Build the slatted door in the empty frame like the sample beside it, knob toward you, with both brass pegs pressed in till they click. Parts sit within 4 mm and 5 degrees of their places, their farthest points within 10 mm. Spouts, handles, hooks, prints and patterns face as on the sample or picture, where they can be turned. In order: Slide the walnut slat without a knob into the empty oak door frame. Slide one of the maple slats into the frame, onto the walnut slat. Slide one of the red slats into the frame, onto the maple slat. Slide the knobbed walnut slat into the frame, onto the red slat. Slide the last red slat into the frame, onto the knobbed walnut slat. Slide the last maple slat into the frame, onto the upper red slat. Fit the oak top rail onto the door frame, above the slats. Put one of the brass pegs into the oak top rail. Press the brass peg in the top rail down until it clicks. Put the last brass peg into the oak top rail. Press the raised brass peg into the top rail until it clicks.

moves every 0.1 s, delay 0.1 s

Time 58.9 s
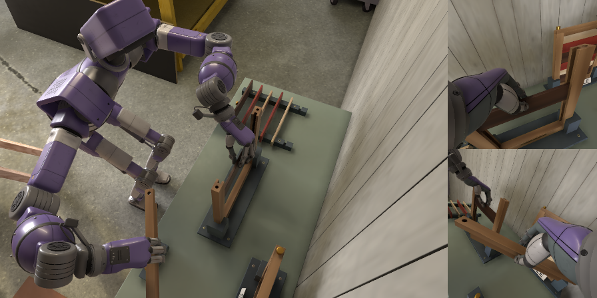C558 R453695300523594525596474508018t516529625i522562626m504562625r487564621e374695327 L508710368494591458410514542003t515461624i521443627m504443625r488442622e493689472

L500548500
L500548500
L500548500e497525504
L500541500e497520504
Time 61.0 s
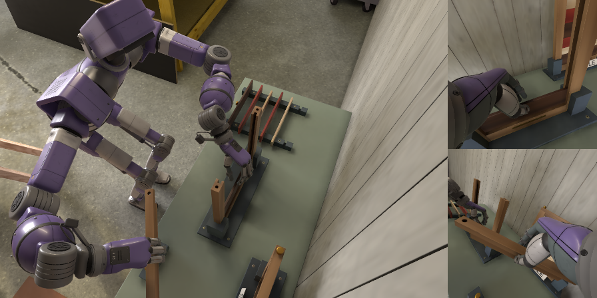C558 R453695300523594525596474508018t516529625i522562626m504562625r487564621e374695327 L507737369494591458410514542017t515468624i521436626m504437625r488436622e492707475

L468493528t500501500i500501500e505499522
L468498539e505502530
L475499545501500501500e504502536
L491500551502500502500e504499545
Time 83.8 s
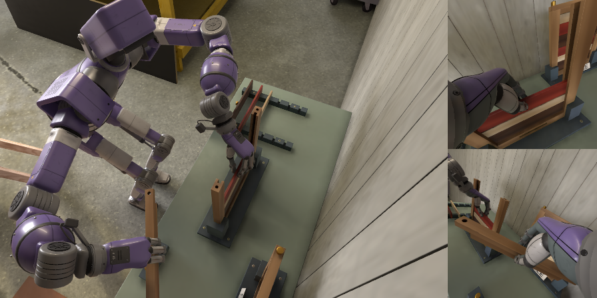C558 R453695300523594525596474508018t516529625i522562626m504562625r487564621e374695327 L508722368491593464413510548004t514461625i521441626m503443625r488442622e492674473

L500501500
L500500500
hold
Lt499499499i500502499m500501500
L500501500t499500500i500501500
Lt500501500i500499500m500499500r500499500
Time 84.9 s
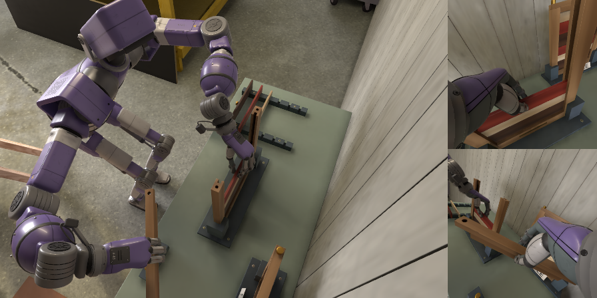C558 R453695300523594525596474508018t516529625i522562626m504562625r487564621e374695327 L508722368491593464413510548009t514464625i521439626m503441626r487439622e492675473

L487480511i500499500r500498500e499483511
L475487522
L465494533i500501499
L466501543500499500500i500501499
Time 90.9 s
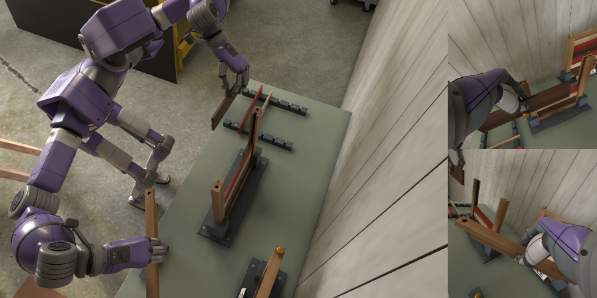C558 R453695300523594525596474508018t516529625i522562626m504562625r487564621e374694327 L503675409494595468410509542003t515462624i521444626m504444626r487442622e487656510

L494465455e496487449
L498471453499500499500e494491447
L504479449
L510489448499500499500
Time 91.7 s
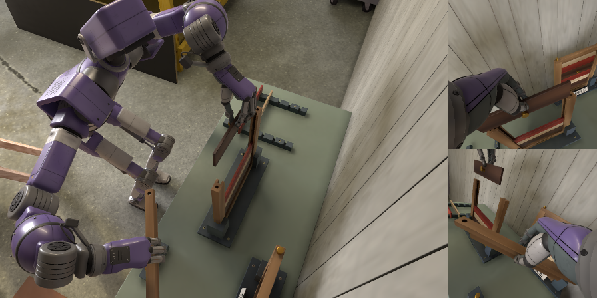C558 R453695300523594525596474508018t516529625i522562626m504562625r487564621e374694327 L506662370495595468410510543003t515462624i521444626m504444626r487442622e481650467

L505512491e497497498
L502509499e501498503
L501503501
hold
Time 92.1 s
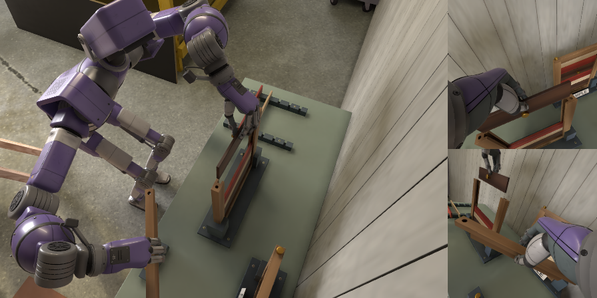C558 R453695300523594525596474508018t516529625i522562626m504562625r487564621e374694327 L508666366496594467410511543003t515462624i521444626m504444626r487442622e478650463

hold
L500504500502499499500
L500508500504498499500
L499508499504498500500
L499506500503499500500
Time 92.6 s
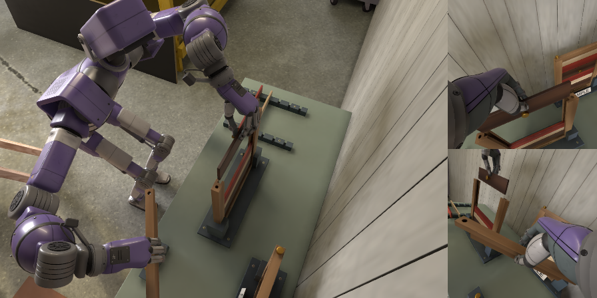C558 R453695300523594525596474508018t516529625i522562626m504562625r487564621e374694327 L508668366497595470410511542003t515462624i521444626m504444626r487442622e478650463

L499505500
L500505500
L500505500
L500506500
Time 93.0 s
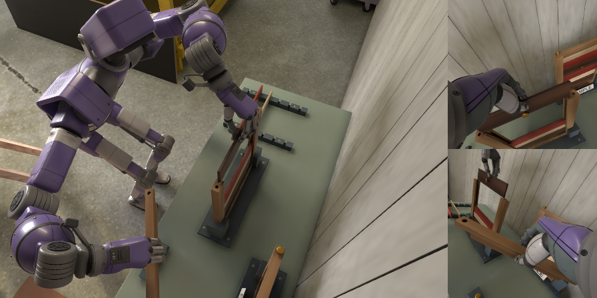C558 R453695300523594525596474508018t516529625i522562626m504562625r487564621e374694327 L507670366497596472409510541003t515462624i521444626m504444626r487442622e478650462

hold
hold
hold
L500505501
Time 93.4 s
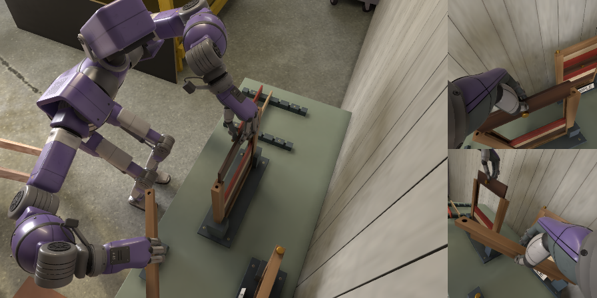C558 R453695300523594525596474508018t516529625i522562626m504562625r487564621e374694327 L508672366497596472409510541003t515462624i521444626m504444626r487442622e478651462

L499513501
L500525501
L500534500e510512507
L500542500500499500500e511515507
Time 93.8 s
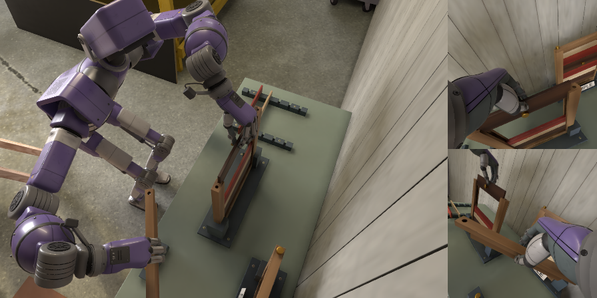C558 R453695300523594525596474508018t516529625i522562626m504562625r487564621e374694327 L507679366498596472409510541003t515462624i521444626m504444626r487442622e480653463

L500544500e510515506
L500545500
L500544500
L500538500
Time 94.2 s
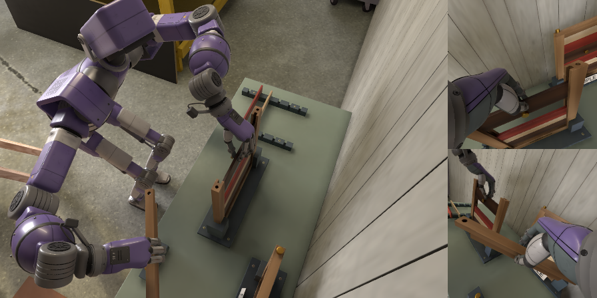C558 R453695300523594525596474508018t516529625i522562626m504562625r487564621e374694327 L507697366498596472409510541003t515462624i521444626m504444626r487442622e485659466

L500528500
L500518500
L500510500
L500504500
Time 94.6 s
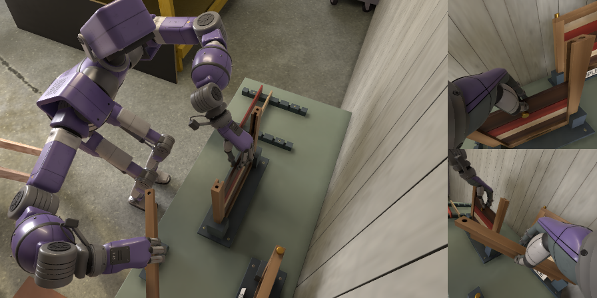C558 R453695300523594525596474508018t516529625i522562626m504562625r487564621e374694327 L508708366498596472409510541003t515462624i521444626m504444626r487442622e487666466

L500501500
Lt498498500i500502500m500501500
Lt498497500i499504499m500502499r500501499
L500501500i499504499m500502499
Lt500498499i500501499m500501499r500499500
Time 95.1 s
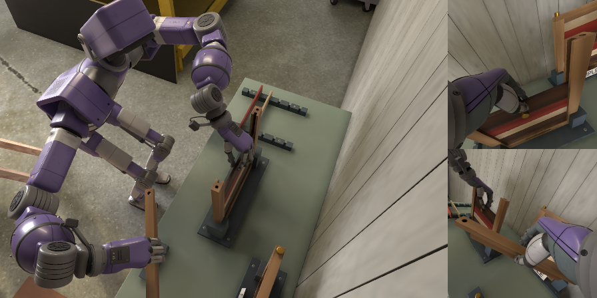C558 R453695300523594525596474508018t516529625i522562626m504562625r487564621e374694327 L507708366498596472409510541005t514464625i521444626m504444626r487443621e487666466

L500502500t501499499i501499500m500499500
Lt501500499i501498500m500498500r500498501
L500499500t501501499i500498500m500498500r500497500e499497501
L500492500t500502500i500498500m500497500r500497500e498494500
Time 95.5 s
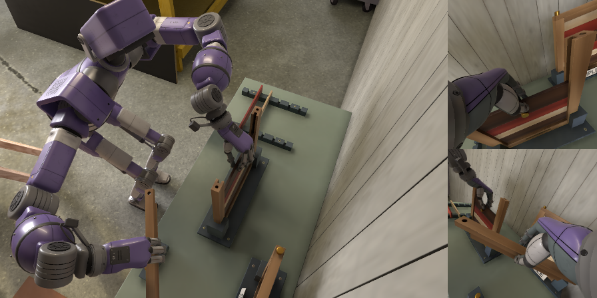C558 R453695300523594525596474508018t516529625i522562626m504562625r487564621e374694327 L508709366498596472409510541007t515464625i522442626m504442626r487441622e487666466

L499484501t500505500i500495500m500495500r500494500e497490502
L494479506t500505500i500495500m500495500r500496500
L488479512m500497500r500498500
L476486523
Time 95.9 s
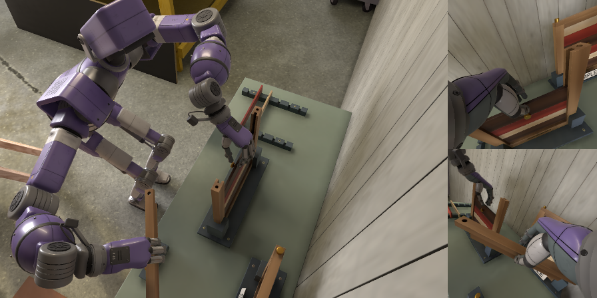C558 R453695300523594525596474508018t516529625i522562626m504562625r487564621e374694327 L506703367498596472409510541017t515469624i522437626m504437626r487436622e487663467

L468494534
L469501544e506489539
L477506549500501501500e507494544
L495513552500501502500e509504550
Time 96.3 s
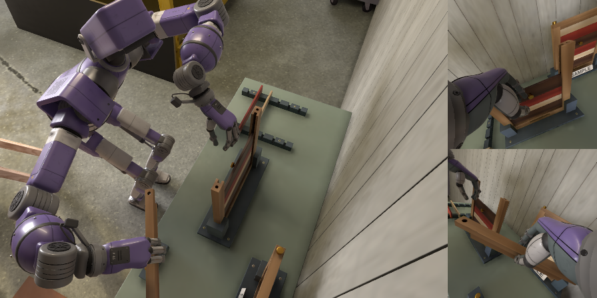C558 R453695300523594525596474508018t516529625i522562626m504562625r487564621e374694327 L495701382498596471409511541019t515470624i522436626m504436626r487436622e488658478

L510517552499501503500e509512555
L520520552499501504500e506517557
L523520551
L525520551500500503500
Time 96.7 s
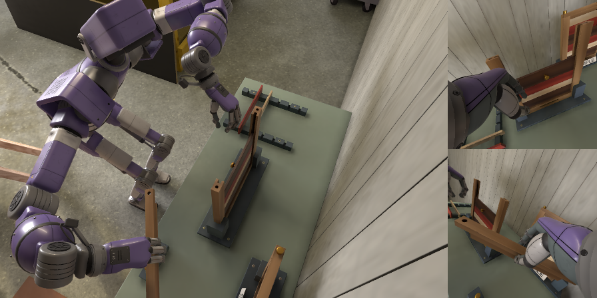C558 R453695300523594525596474508018t516529625i522562626m504562625r487564621e374694327 L498707403494595470409508542019t515470624i522436626m504436626r487436622e492662500

L524520550499500503500
L523521549e488519553
L523523550500501501500
L523523549500501501500
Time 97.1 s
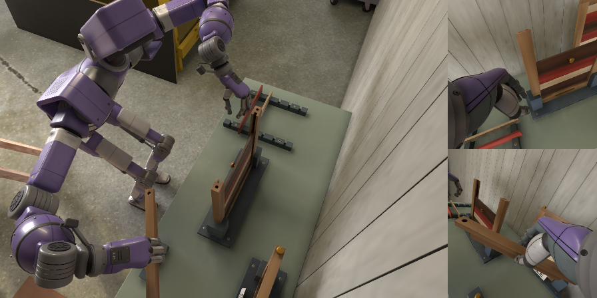C558 R453695300523594525596474508018t516529625i522562626m504562625r487564621e374694327 L508716424492595469409506542019t515470624i522436626m504436626r487436622e489671523

L523525549
L523525549e477517539
L522525547
L522528547
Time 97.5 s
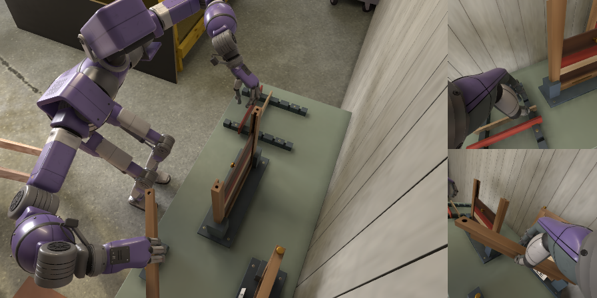C558 R453695300523594525596474508018t516529625i522562626m504562625r487564621e374694327 L517726444491594468410505543019t515470624i522436626m504436626r487436622e481679541

L520532543
L517539534
L513545526
L506542514e498509502
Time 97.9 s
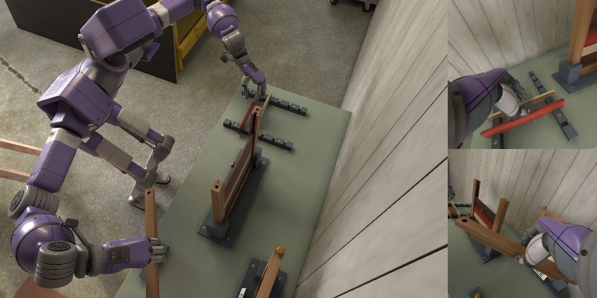C558 R453695300523594525596474508018t516529625i522562626m504562625r487564621e374694327 L525740460490594468410505543019t515470624i522436626m504436626r487436622e473686551

L502532504
L500524500
L499519500
L500510500
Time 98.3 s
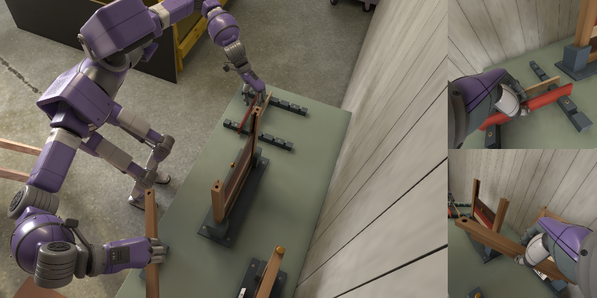C558 R453695300523594525596474508018t516529625i522562626m504562625r487564621e374694327 L526753462490594469410505543019t515470624i522436626m504436626r487436622e473690551

hold
hold
hold
Lt501491500i500506500m500508500r500507500
hold
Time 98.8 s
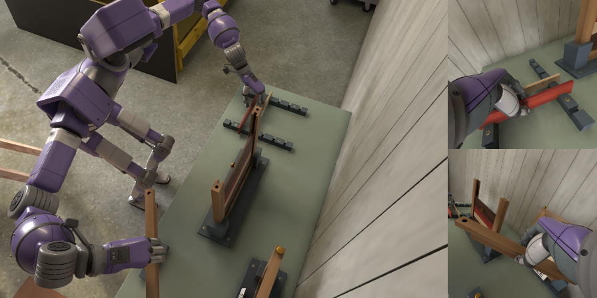C558 R453695300523594525596474508018t516529625i522562626m504562625r487564621e374694327 L526755462491594469410505542018t515470624i522437626m504437626r487436622e473690551

Li500507500
Li499505499m500503499
Lt500495499i499505498m500504498
Lt500492498i499507497m501505497
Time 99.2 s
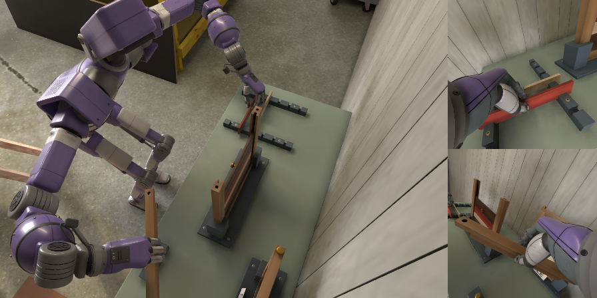C558 R453695300523594525596474508018t516529625i522562626m504562625r487564621e374694327 L526755462491594469410505543005t515464625i521443626m504443626r487443622e473690551

Lt500490497i499508497
Lt500487496i500509497m501505498
Lt500485495i500508498
Lt501483494
hold
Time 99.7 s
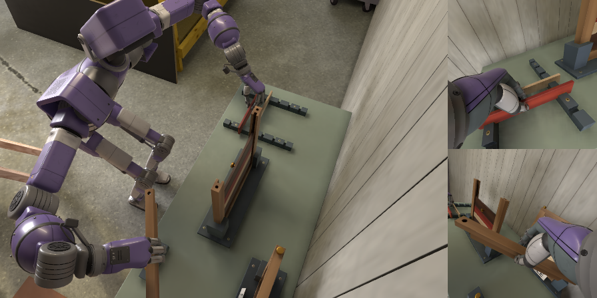C558 R453695300523594525596474508018t516529625i522562626m504562625r487564621e374694327 L526755462491594469410505542004t515463625i521445626m505444625r487443622e473690551

hold
L500493500
L500485500
L500474500
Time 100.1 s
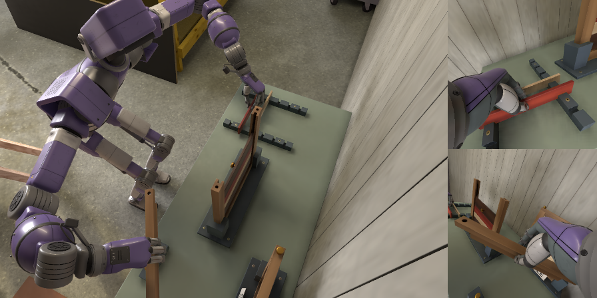C558 R453695300523594525596474508018t516529625i522562626m504562625r487564621e374694327 L526754462490594469410505542003t515462625i521444626m505444626r487443622e473690551

L499465499
L498455495
L495449490
L491450481e507482493
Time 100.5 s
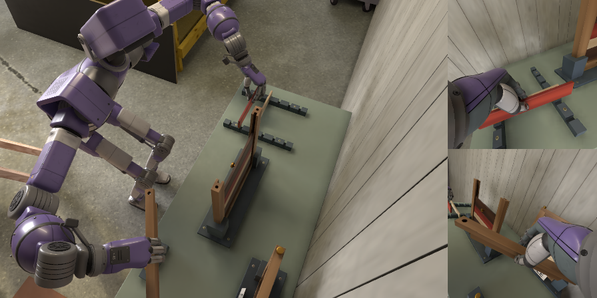C558 R453695300523594525596474508018t516529625i522562626m504562625r487564621e374694327 L526740461491594468410505542003t515462625i521444626m505444626r487443622e471687552

Re502502500 L488451473e510479486
L487454468e515478481
L486458466500500500500e516479478
L486460464e517478474
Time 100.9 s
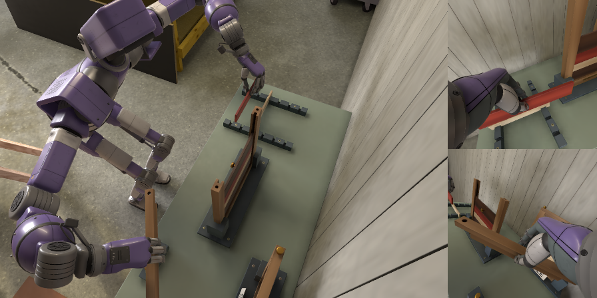C558 R453695300523594525596474508018t516529625i522562626m504562625r487564621e374695327 L522721452491595469410505542003t515462625i521444626m505444626r487443622e475679548

L485462462499500499500e516476471
L485462459
L486463459499500499500
L486463459499500499500
